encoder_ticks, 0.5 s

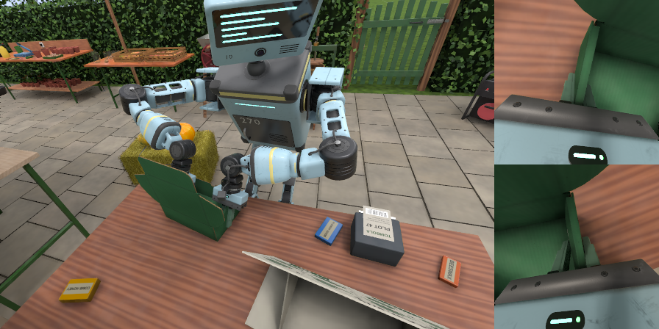R joints 132 38 -119 118 -119 70 -89, 525 -193 31, 42 -11 -90, -8 -99 8, 24. L joints 115 20 -99 103 57 -77 84, 542 32 24, 43 -5 -90, -10 -100 0, 9. Torso joints 366. Base. Camera 941 347 657, -70 -37 -62, -41 91 -9
3549,2485,693,3386,691,2840,1034,24,3352,2279,926,3225,2694,1175,3000,9,366,0,0,2048

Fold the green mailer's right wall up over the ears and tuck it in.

3545,2516,696,3402,669,2820,1045,7,3352,2278,926,3227,2688,1172,3009,2,366,0,0,2048
